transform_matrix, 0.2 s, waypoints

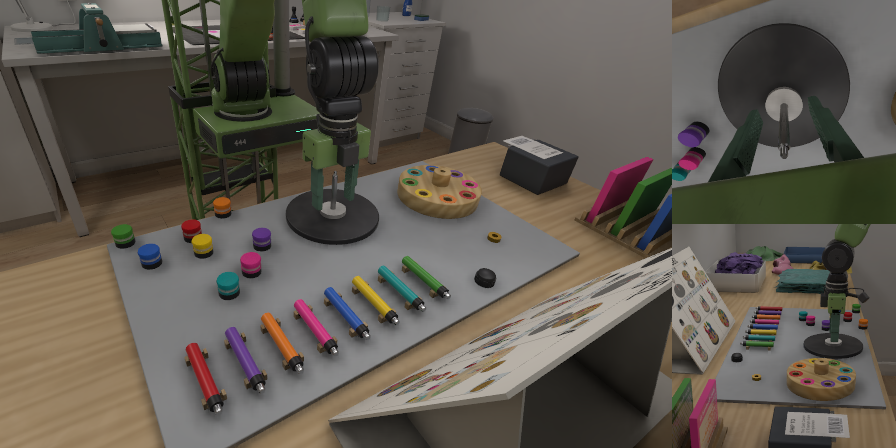R 674 -79 46, 1 0 -100, 0 100 0, 60. Base. Camera 1202 -453 442, -66 48 -57, 55 83 6
matrix: -1.000 0.001 0.005 0.674 0.001 1.000 0.000 -0.079 -0.005 0.000 -1.000 0.046; gripper: 0.060
base: 0.000 0.000 0.000

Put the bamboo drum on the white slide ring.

matrix: -1.000 0.002 0.005 0.675 0.002 1.000 -0.001 -0.078 -0.005 -0.001 -1.000 0.077
